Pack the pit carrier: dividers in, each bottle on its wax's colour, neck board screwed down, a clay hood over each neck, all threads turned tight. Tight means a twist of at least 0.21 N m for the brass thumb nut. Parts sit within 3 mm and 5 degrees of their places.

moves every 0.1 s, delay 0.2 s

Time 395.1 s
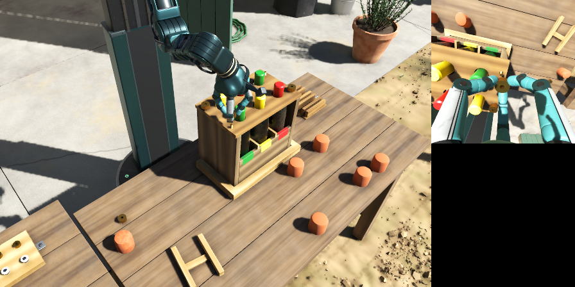C545 R513676454501600500409501459020t500481650i515509649m484509649e469640502

Ri477488485
R499501500i477488485
R499508500i477488485
R499515500500500499500i477488485
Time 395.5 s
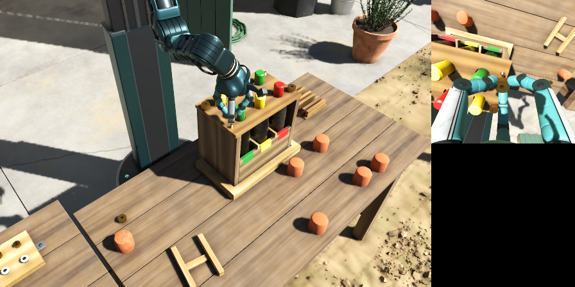C545 R513676454501600501409502459020t500481650i515509649m484509649e469640502

R500516500i477488485
R500513500i477488485
R500508500i477488485
R501503500i477488485
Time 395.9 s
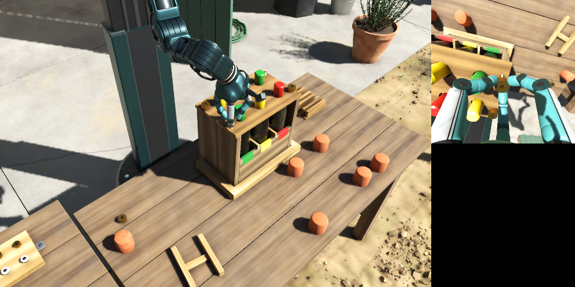C545 R512682454502600501409502459020t500481650i515509649m484509649e468641503

Ri477488485
R501500501i477488485
R500500501i477488485
R499500501i477488485
